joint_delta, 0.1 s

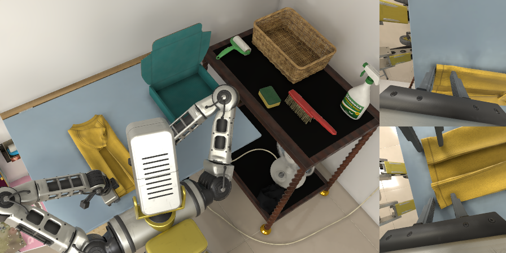R joints 138 32 -130 141 -73 39 -1, 272 -67 18, 5 29 -96, 100 3 6, 39. L joints 126 37 -118 143 -82 50 9, 267 64 18, 7 -29 -96, 100 2 7, 38. Torso joints 218. Base. Camera -394 256 1460, 45 -35 -82, -53 -85 7

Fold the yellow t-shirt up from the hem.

R494498498500489498507500 L497499497500495498502500 B500500500
